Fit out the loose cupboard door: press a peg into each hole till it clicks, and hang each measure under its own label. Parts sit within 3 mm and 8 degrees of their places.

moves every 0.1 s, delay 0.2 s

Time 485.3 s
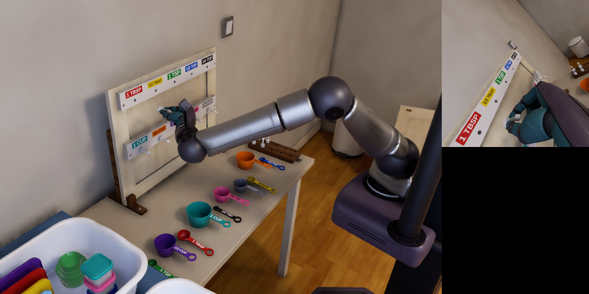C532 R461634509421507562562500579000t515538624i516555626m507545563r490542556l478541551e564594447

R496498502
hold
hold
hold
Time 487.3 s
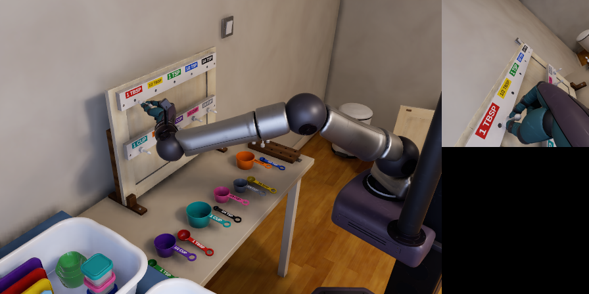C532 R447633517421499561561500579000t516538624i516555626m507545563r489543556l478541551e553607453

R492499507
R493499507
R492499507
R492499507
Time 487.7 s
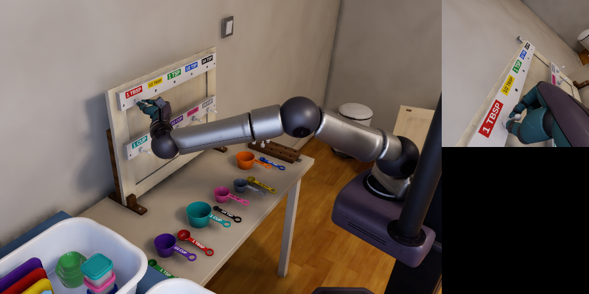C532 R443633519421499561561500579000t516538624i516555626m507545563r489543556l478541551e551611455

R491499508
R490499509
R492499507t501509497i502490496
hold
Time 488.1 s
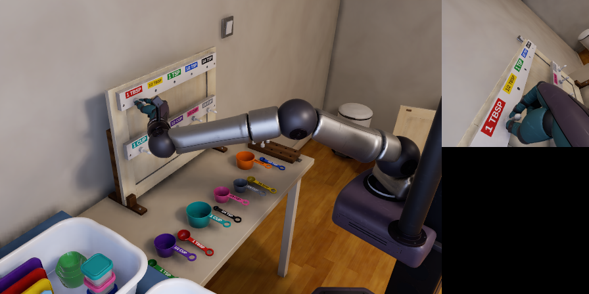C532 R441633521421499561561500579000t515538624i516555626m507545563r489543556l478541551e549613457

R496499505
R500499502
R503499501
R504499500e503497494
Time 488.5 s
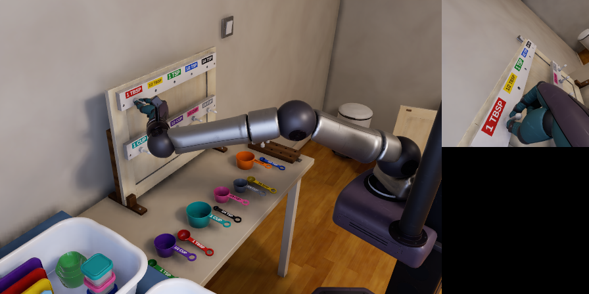C532 R441633521421499561561500579000t515539624i516556625m507545563r489543556l478541551e549614458

R504499500
hold
hold
hold
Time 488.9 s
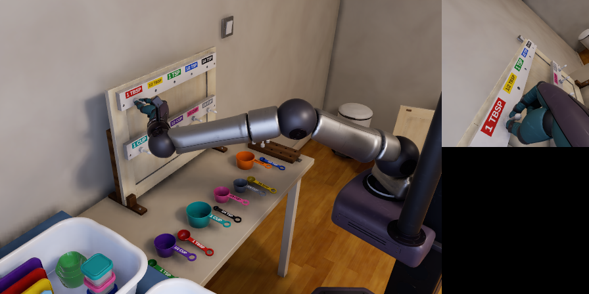C532 R442633521421499561561500579000t516539624i517556625m507545563r489543556l478541551e549612456

Rt500507498i501493498
R504498499t500502499i500498499
R506499497t500499500i500501500
R510499495t500497500i500503500
R519499487t500496500i499505500
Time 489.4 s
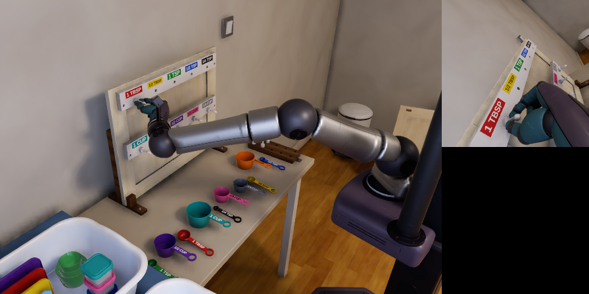C532 R442633521421499561561500579000t516537624i517556625m507545563r489543556l478541551e550612456

R530499482499500499500t500493500i499507500m500500502r500498503l500499502
R540501482496500495500m500499507r501497504l501498505
R548504489492501489500t500497500i499503500m500499505r500498506l500499504
R552509504489501484500i499501500m500498505e535454500
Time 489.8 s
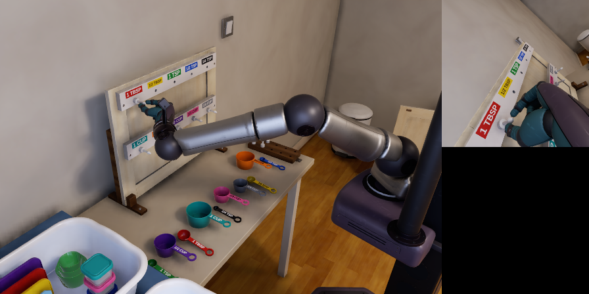C532 R448633517421500561561500579007t515531624i516562625m507545564r490542558l478541553e553608453

R554514519487502481500m499499504r500500502l500500502e534456510
R554519532486501481500r500500502e531460517
R554523540486501481500r500500502e529465523
R553524545487501482500m500501502r500500502l501500502e526470526
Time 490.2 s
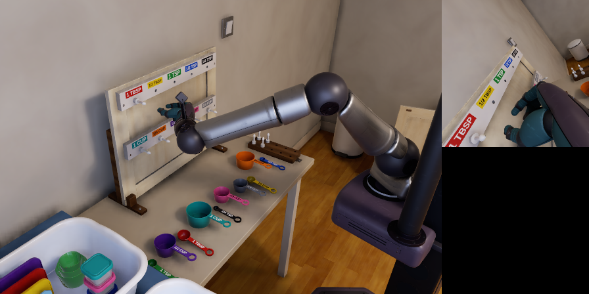C532 R463637518423520561562499579008t515530624i515564625m506542571r490540563l478540557e563594451

R553525548487501483500r500500502e523475527
R551525549488501485500r500500502e520479527
R550526550489501486500l500500501e517482526
R549526551489500486500m500500501e514486526
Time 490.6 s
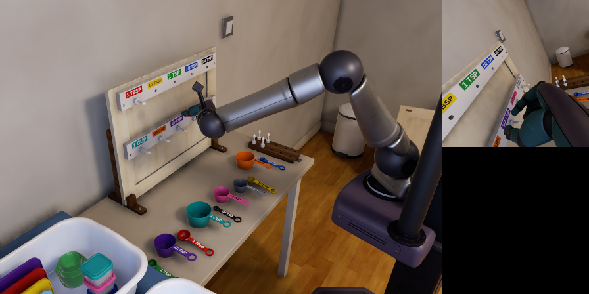C532 R480646532429542557562498578009t516530624i515564625m506543573r490540565l479540559e572583459

R549526552490500486500
R549526552490500487500
R549527552490501487500
R548527552490500488500
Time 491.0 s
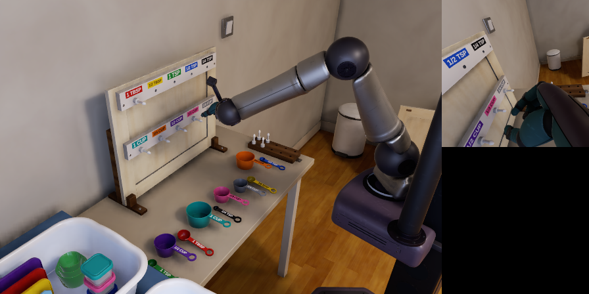C532 R495655548437559551562498579009t516530624i515564625m506543574r490540566l478540559e577578467

R548527553490500488500
R547527553490500488500
R547528553491500488500e499503532
R547528553490500488500e498506534
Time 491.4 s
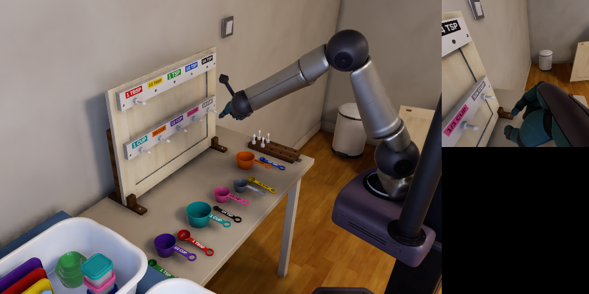C532 R510664564446572544562498579009t516530624i515564625m506543574r490540566l478540559e579576476

R547529553490500487500
R547529553490500487500
R546530553490500487500
R546531552490499487500
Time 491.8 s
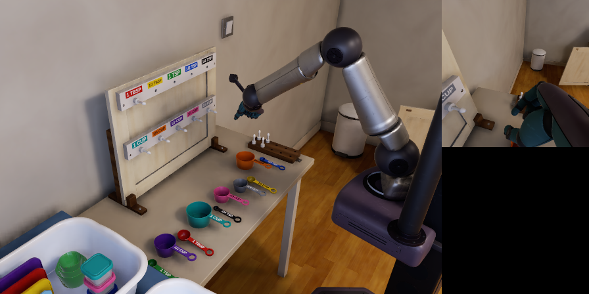C532 R524674580457583536561498579009t516530624i515564625m506543574r490540566l478540559e579578487

R545532552489499487500
R545534551488499486500
R544535551487499485500e505526555
R543538549487499483500
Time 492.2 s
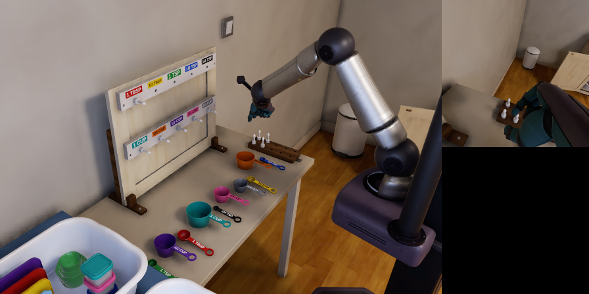C532 R539684596469592526560498580009t516530624i515564625m506543574r490540566l478540559e580582502

R540540546486499482500
R534544540485498482500
R527546532486498483500
R518546520490499488500
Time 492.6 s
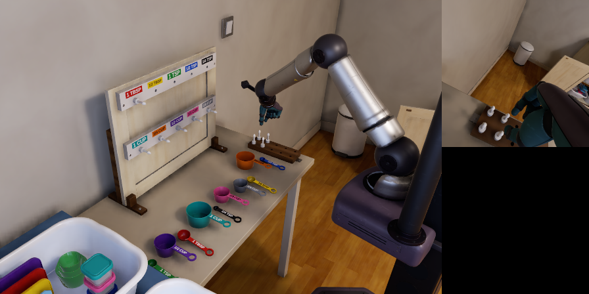C532 R552696611487598511559499580009t516530624i515564625m506543574r490540566l478540559e582591519

R510544510494499493500
R504542503e488531514
R502538501
R500528499
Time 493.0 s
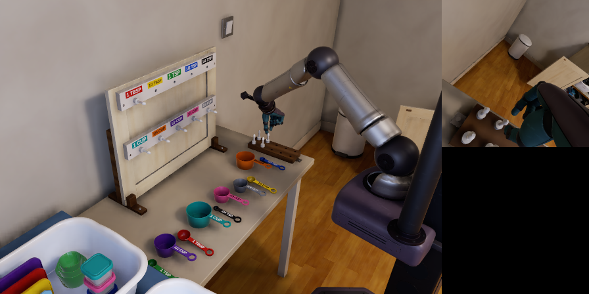C532 R558711617499600500558500581009t516530624i515564625m506543574r490540566l478540559e582604532

hold
hold
hold
hold
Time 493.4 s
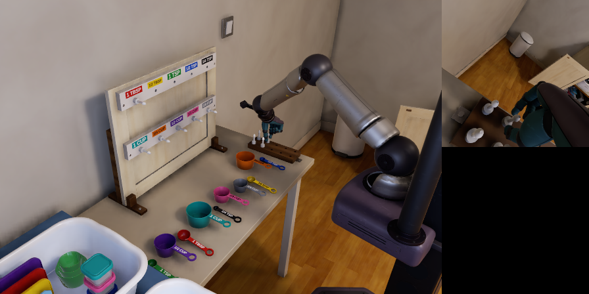C532 R558720618500600500558500581009t516530624i515564625m506543574r490540566l478540559e579610535

hold
R501499500
Rt499505500i500495500
hold
Rt500505500i501495500
Rt500505500i501495500
Rt500505500i500495500
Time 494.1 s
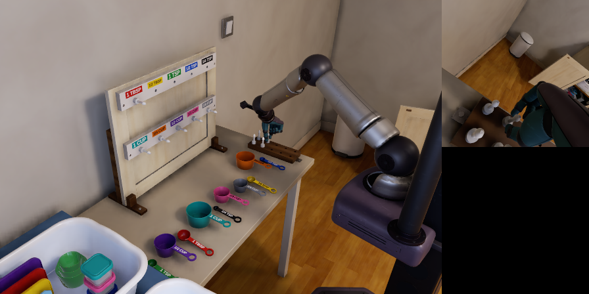C532 R558720618500600500558500582004t515533625i515561626m506543574r490540566l478540559e579611535

Rt500505500i500495500
Rt500501500i501494500
Rt501504498i501495498
Rt501509496i501492496m500500497r500500497l501500498
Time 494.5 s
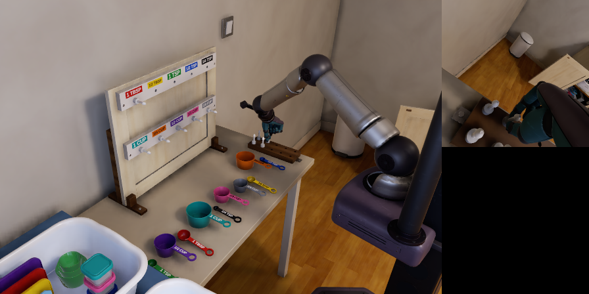C532 R558720618500600500558500581000t515537625i516556626m506543574r490540566l478540559e579611535

Rt501513496i501491496
R501492499t501511497m500500497r500500497l501500497
R501479499m500500497r500500497
R500466499501501501500m500500497r500500497l501500498
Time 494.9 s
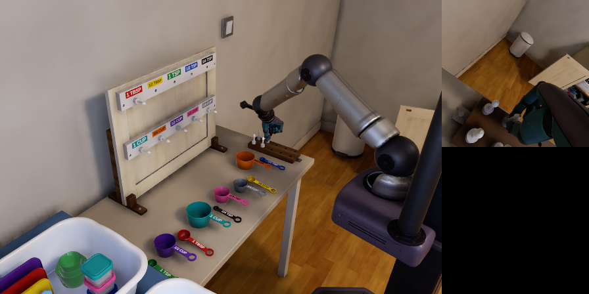C532 R558720618500600500558500581000t515538624i516555625m506543572r490540564l479540558e579611535

R500457498502501503500m500500497r500500497l500500498
R496453492505501507500e509466479
R491451483509501511500m500500497r500501497l500500498
R482451472513502516500
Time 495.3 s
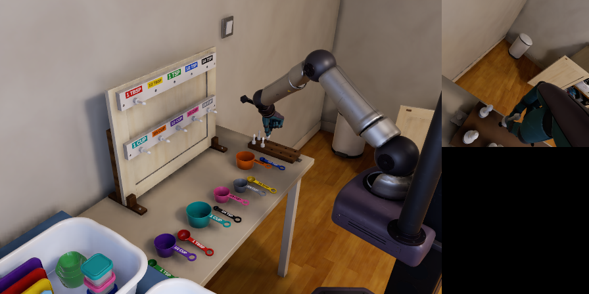C532 R558712617499600501558500581000t515539624i516555626m506543569r490540561l479540555e581605533

R475453463514502518500m500500497r500501498l500501498
R471455457514502519500
R467457453514501518500m500501498r500501498l500501498
R465459451513501517500e494471441
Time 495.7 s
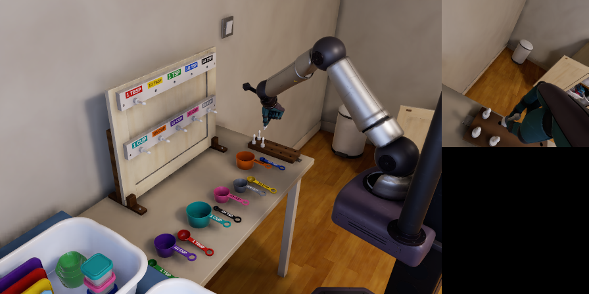C532 R553697611485598512560499580000t515539624i516555626m506544566r490541558l479540553e582592521

R464461450513501516500
R463463449512501516500m500501499r499502499l500501499
R463464449511501515500
R463465448511501515500
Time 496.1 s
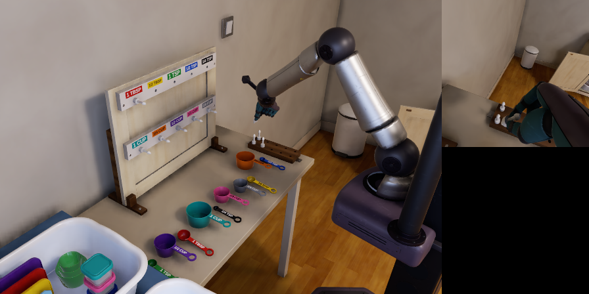C532 R541683597467591527561498579000t515539624i516555626m506545564r490542556l478541551e581582503

R463465448511501515500e502488452
R462466448511500514500e503491454
R462466448511500514500
R461467448511500514500
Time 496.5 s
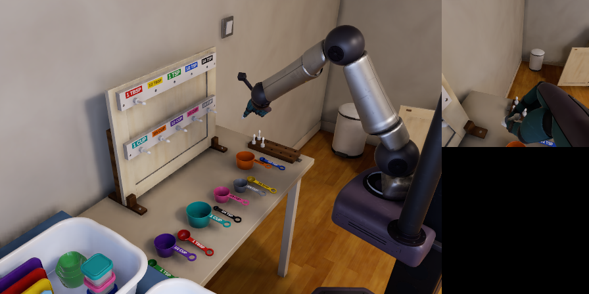C532 R529672582454580538562498578000t515539624i516555626m506546563r490543556l478542550e581577487

R461467448510500514500
R461467449510500514500
R460467449511500515500
R460468449511500515500e497503470
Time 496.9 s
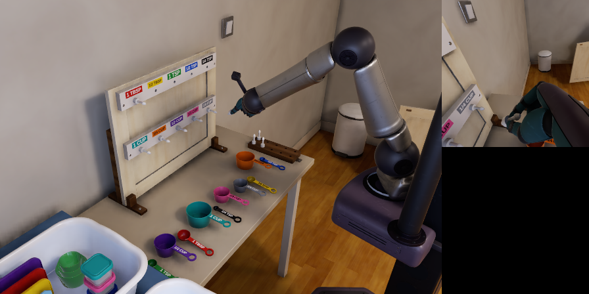C532 R517662568444569546562498578000t515539624i516555626m506546563r490543556l478542550e583574474

R459469449512500515500
R458469450512499516500
R457470450513499517500
R457470453514499518500
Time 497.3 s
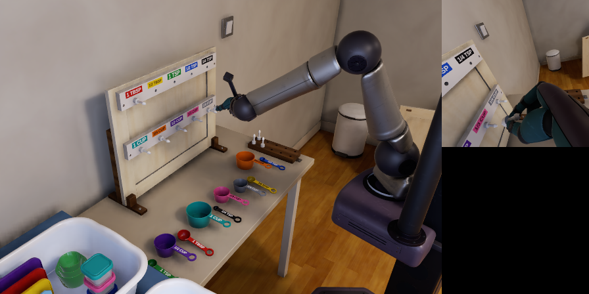C532 R502650550434552554563499578000t515539624i516555626m506546563r490543556l478542550e583575466

R456471456514499520500
R456474462515499520500
R457478471515498521500e470531474
R460484483514498519500
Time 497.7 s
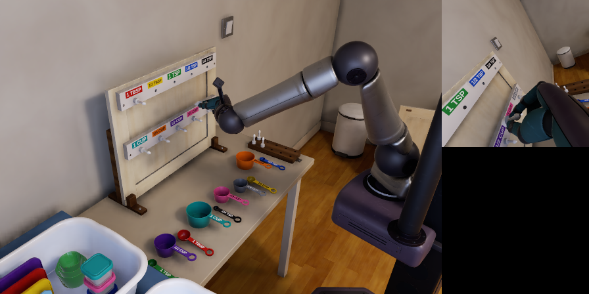C532 R488640536426531560562499578000t515539624i516555626m506546563r490543556l478542550e578579457

R464489496511499515500
R472494503507499510500
hold
hold
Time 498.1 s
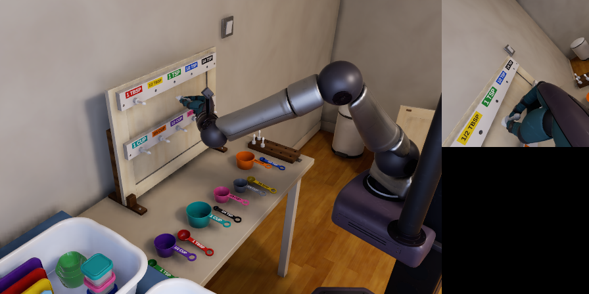C532 R474634529421506561561500579000t515539624i516555626m506546563r490543556l478542550e569588451

R499499501
hold
hold
hold
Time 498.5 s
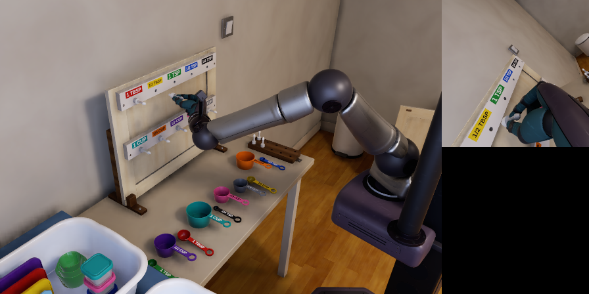C532 R470633530421500561561500579000t515539624i516555626m506546563r490543556l478542550e565592451

R496499504
R490499508
R484500512500501500500
R480500515
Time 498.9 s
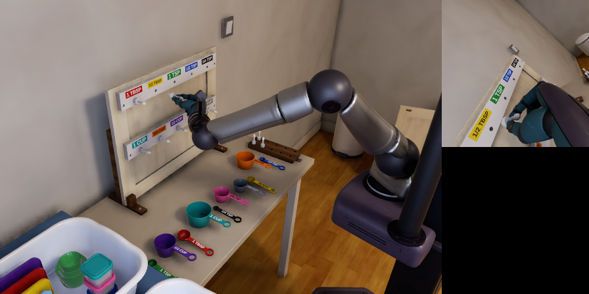C532 R469633530421500561561500579000t515539624i516555626m506546563r490543556l478542550e565592451

R480500515
R482499514
R485500512
R488499510
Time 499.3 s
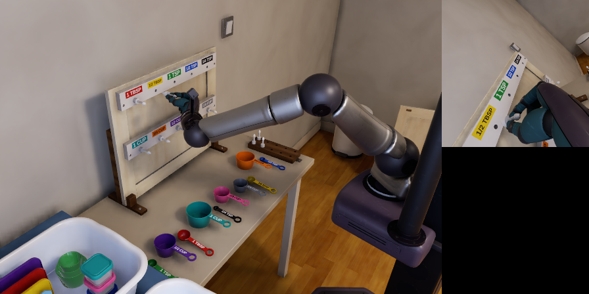C532 R463633534421500562562500579000t515539624i516555626m506546563r490543556l478542550e560596454

R490499508
R491498507
R492499507
R493499507
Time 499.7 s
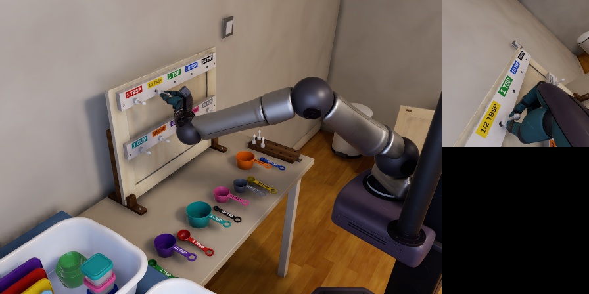C532 R459633538421500562562500579000t515539624i516555626m506546563r490543556l478542550e557599458

R491499507
R490499508
R490499509
R488499510
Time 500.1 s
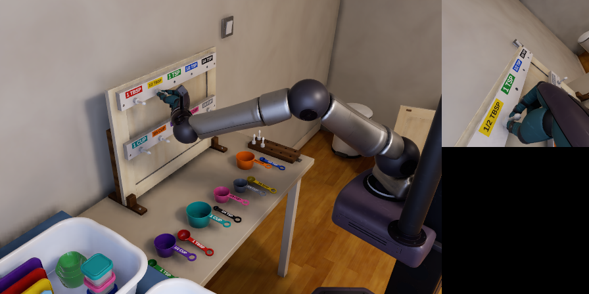C532 R456633539421500562562500579000t514539624i516555625m506546563r490543556l478542550e555601459

hold
hold
R496500505e498504499
R499500503
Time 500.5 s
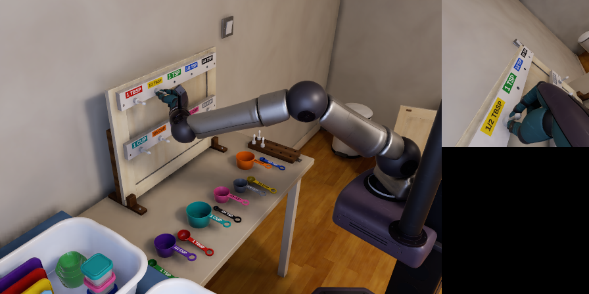C532 R455633540421500562562500579000t514540624i516555626m506546563r490543556l478542550e554603460

R502500501
R503500500
R503500500
hold
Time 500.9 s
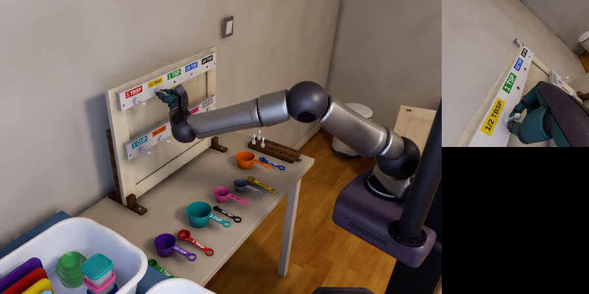C532 R455633540421500562562500579000t514539624i516555626m506546563r490543556l478542550e555602459

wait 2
R503499500t500507498i501493498
R504499499t500502499i500498499
R505499498t500499500i500501500
R509499495t500497500i500503500
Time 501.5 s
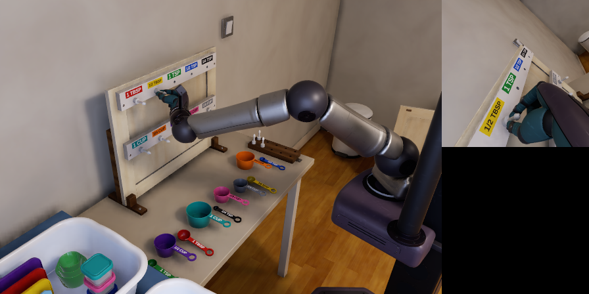C532 R455633540421500562562500579000t515538624i516555626m506546563r490543556l478542550e555602459

R519498488t500496500i499505500
R529498481499500499500t501492500i499509500m500498503r500498504l501498504
R540501481496500495500t500494500i499507500m500499504r500499504l500499503
R546505485492501490500t500496500m500499507r500498507l501498506
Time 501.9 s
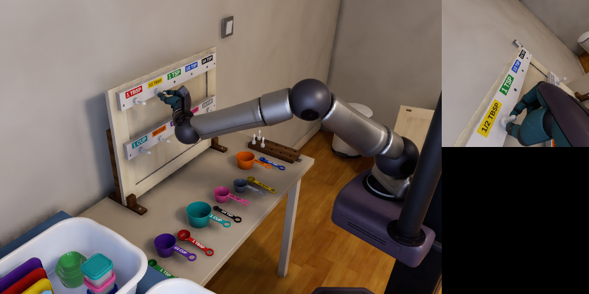C532 R459633538421500562562500579002t514534624i516559625m506545563r490543556l478542551e556600458

R549510498489501485500t500499500m500500504r500499504l500499503e535463501
R549515511486501481500r500500503l500500502e533465510
R550521524485501480500m500500502r500500502l500500502
R551525533485501480500r500500502
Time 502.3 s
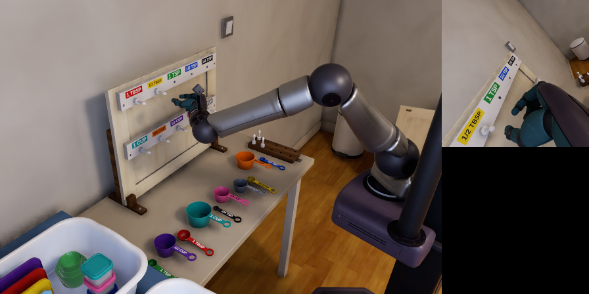C532 R472636534422514561562499578010t515529624i515565626m507544570r490541562l478539556e566590455

R551529539485501480500m500500502r500500502
R550530542486500481500m500500502r500500502l501500501
R550531544486500482500m500500502l501500501
R549531545487500483500m500500502r500499501e512490526
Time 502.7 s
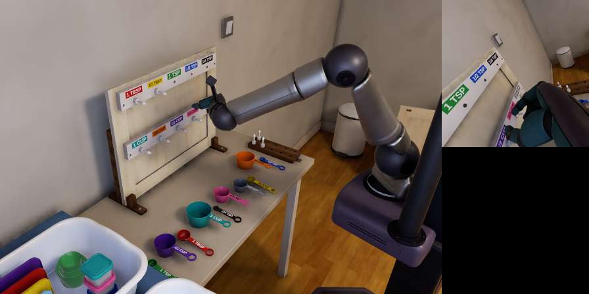C532 R488645544429540558563498578010t515529624i515565626m507544571r490541565l478539558e575581461

R549532546487500484500l500500501e508493526
R548532548488500485500
R547533548488500485500
R546533549488500485500
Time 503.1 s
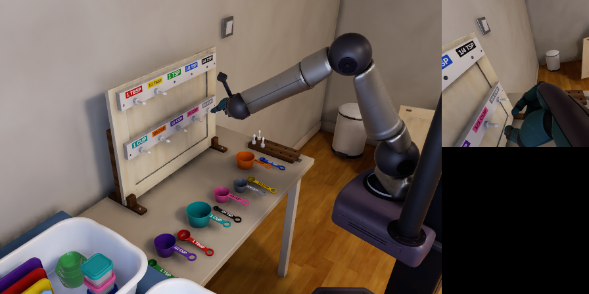C532 R503656558438560551562498578010t515529624i515565626m507544574r490540566l478539559e579577470

R546534548488500485500
R546534548488500485500
R546535549488500485500
R545536549488499485500e497511544
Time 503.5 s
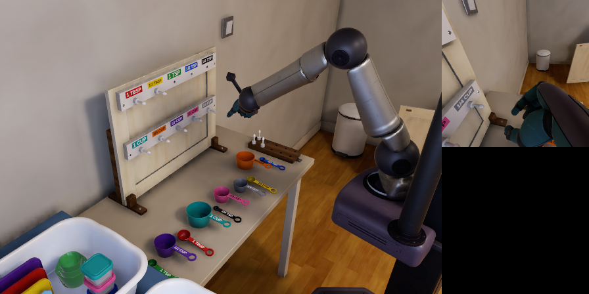C532 R517667573449575542562498579010t515529624i515565626m507544574r490540566l478539559e580576480

R544537548487499484500e497515547
R543538548487499483500
R542540547486499483500
R541541546485499482500
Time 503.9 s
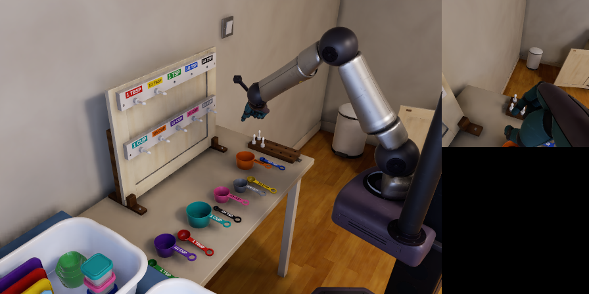C532 R532679588463588531561498579010t515529624i515565626m507544574r490540566l478539560e579579494

R538542542485499481500
R535543538484498480500
R528546531485498481500
R521547524486498483500e491544543
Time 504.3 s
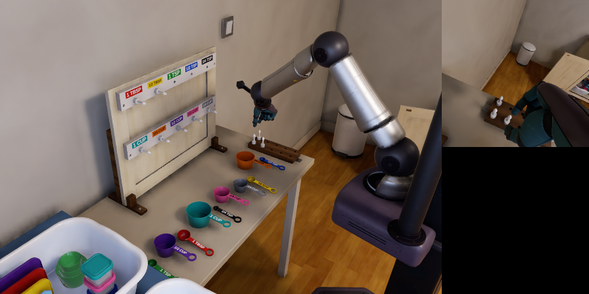C532 R544693601481597516560499580010t515529624i515565626m507544574r490540566l478539560e580587511

R513546515490499488500e488541531
R507544508494499493500e486535520
R504541502
R502538500
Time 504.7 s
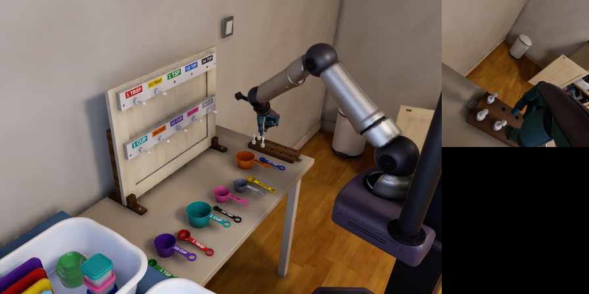C532 R551708608498600501559500581010t515529624i515565626m507544574r490540566l478539560e578599525

R501527500
hold
R501506500
hold
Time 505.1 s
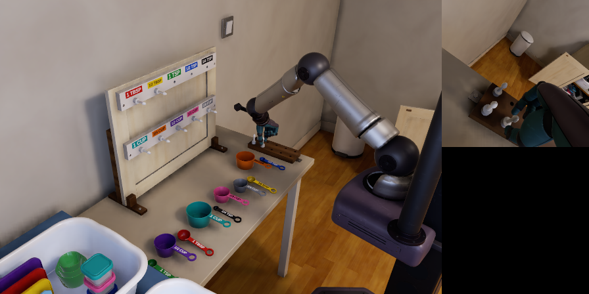C532 R552719608500600499558500581010t515529624i515565626m507544574r490540566l478539560e574607529

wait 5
R500499499
hold
hold
Rt500505500i500495500
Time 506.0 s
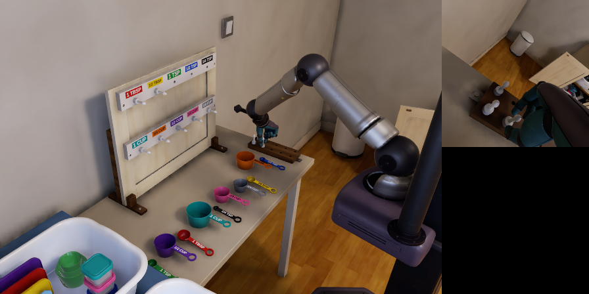C532 R552720609500600500558500581010t515529624i515565626m507544574r490540566l478539560e574608529

hold
Rt500505500i501494500
Rt500505500i501494500
Rt500505500i501494500
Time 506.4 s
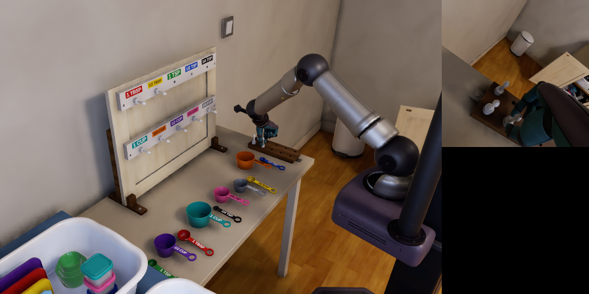C532 R552720608500600500558500581003t515533624i515561626m507544574r490540566l478539560e574608529

Rt500505500i501494500
Rt500501499
Rt501505498i501494498r500500499l501500499
Rt501510496i501490495m500500497r500500497l501500497
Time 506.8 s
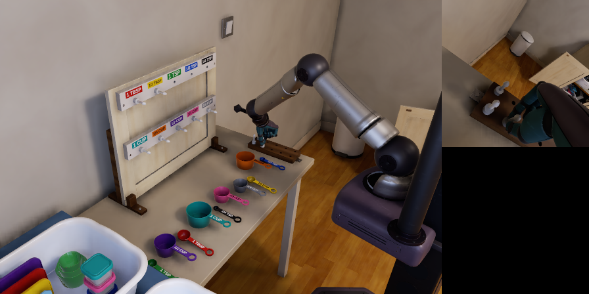C532 R552720608500600500558500581000t515537625i516556627m507544574r490540566l478539560e574608529

Rt501512496
R501493500i502490496m500500497r500500497l501500497
R501479500t501509497i501492497m500500497r500500497l501500498
R501465499501500501500t501506499i501494499m500500497l500500498
